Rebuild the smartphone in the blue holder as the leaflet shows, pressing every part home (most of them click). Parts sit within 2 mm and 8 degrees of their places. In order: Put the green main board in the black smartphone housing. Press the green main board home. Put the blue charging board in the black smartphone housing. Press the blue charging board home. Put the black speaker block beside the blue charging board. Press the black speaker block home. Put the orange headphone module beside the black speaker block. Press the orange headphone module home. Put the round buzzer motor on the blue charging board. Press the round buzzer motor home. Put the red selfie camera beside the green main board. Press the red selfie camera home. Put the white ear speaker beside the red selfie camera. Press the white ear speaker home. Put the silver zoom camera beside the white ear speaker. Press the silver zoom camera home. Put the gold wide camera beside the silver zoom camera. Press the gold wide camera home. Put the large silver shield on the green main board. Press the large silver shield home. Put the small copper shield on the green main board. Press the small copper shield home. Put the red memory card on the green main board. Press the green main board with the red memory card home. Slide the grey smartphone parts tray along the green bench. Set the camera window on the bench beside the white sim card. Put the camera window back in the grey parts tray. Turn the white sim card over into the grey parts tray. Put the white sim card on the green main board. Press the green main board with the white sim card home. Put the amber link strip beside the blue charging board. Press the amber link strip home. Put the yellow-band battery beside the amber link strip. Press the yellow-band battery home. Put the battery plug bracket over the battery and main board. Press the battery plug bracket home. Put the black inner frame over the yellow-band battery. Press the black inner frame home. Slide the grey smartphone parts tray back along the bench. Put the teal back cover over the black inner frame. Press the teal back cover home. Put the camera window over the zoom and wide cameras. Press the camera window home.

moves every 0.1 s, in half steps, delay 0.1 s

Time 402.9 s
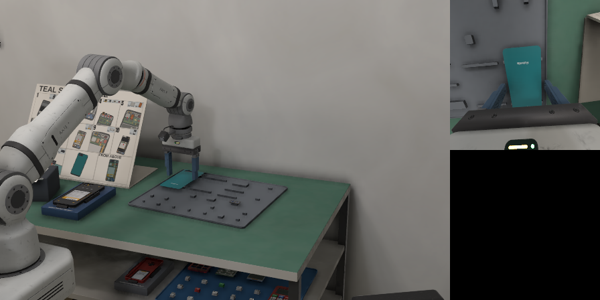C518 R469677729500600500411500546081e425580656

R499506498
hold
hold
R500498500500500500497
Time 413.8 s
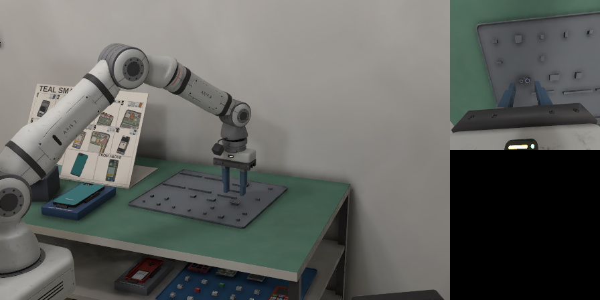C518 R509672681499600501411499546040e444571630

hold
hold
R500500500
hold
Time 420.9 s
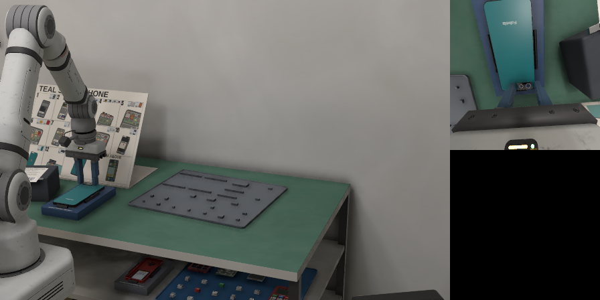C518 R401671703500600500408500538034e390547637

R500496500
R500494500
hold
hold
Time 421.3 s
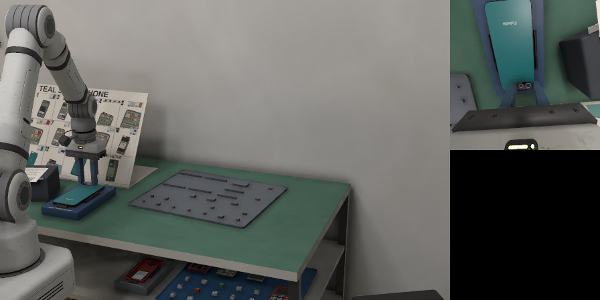C518 R401670703500600500408500538034e390547637

hold
R500498500500500500486
hold
R500500500
R500504500
R500508500
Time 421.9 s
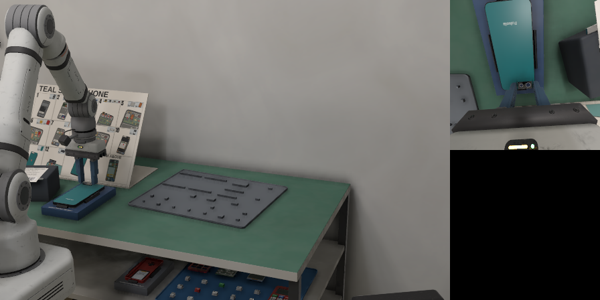C518 R401670703500600500408500538034e390547637

R500508500
R499510498
R496514500
R496518500
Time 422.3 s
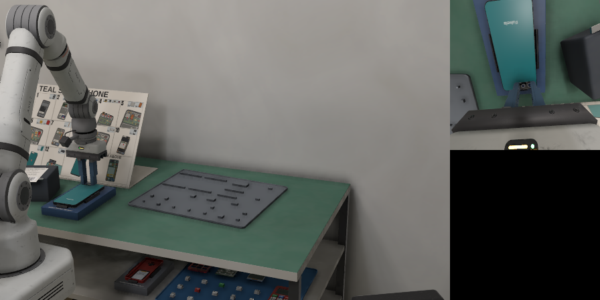C518 R402671703500600500408500538022e390547637

R496522500
R496526500
R496528500
hold
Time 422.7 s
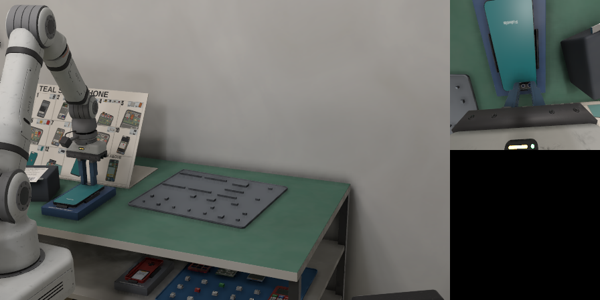C518 R402671703499600501408499538022e390547638

R496528500
hold
hold
R494516501
R494502501
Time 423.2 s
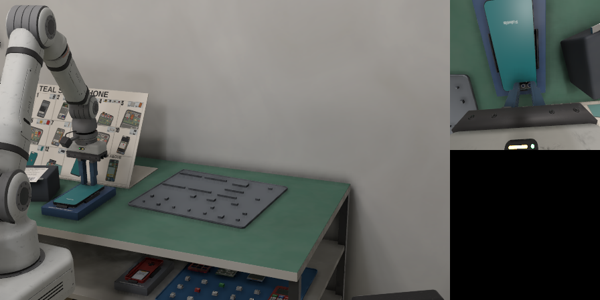C518 R402671703499600501408499538022e390547638

R494484501
R494462501500500500540
R500434500500500500540
R502414499500500500540
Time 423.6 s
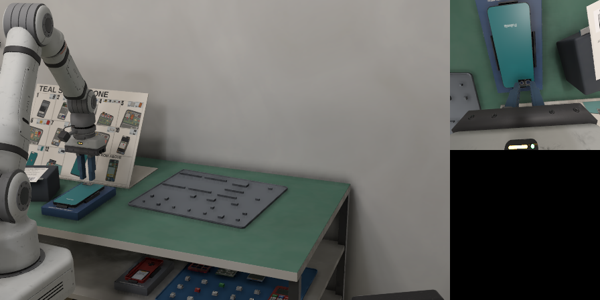C518 R401665703500600500408500538024e389546635

R500408500500500500540
R500416500500500500540
R500438500500500500540
R500460500500500500540
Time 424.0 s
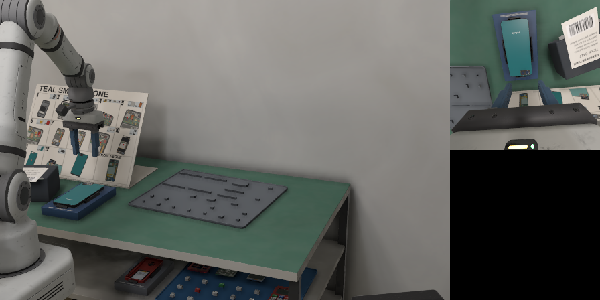C518 R401646703500600500408500538060e388540626

R500482500500500500540
R500496500500500500537
hold
hold
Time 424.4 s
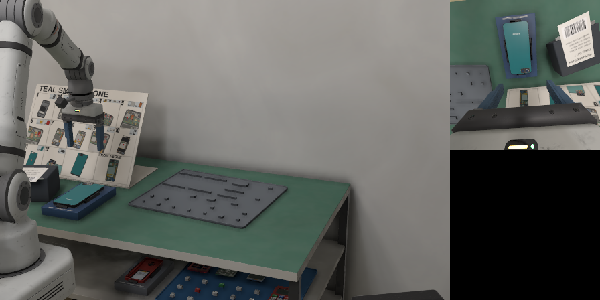C518 R401643703500600500407500538100e387539623

hold
hold
hold
hold
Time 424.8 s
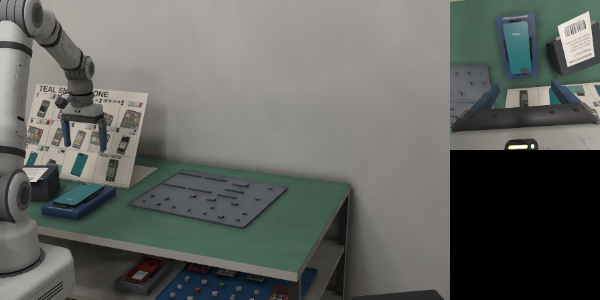C518 R401643703500600500407500538110e387539623

hold
hold
hold
hold
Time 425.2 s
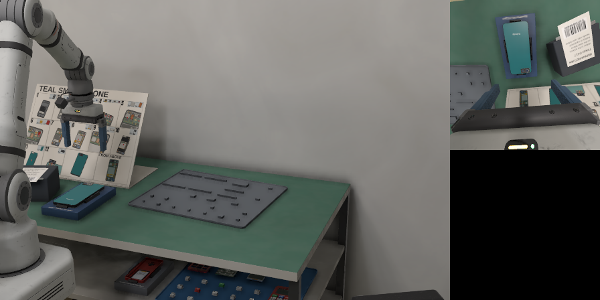C518 R401643703500600500407500538110e387539623

hold
hold
hold
hold
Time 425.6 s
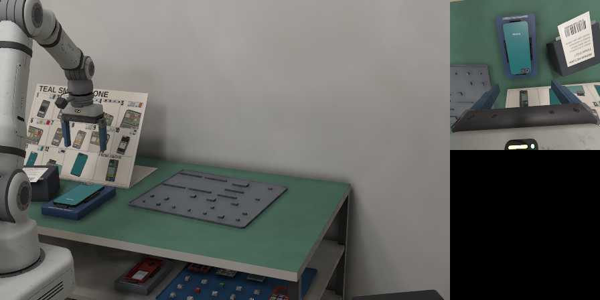C518 R401643703500600500407500538110e387539623

done
